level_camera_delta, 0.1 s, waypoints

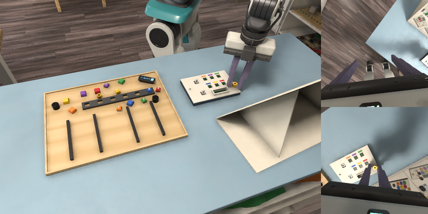R 260 515 552, 0 100 0, 96 0 -28, 24. L 519 319 902, 0 100 0, -41 0 -91, 128. Base. Camera 552, 2 76 65, 100 -3 0

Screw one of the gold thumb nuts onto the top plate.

R501500500500496500497 L500500500 B500500500
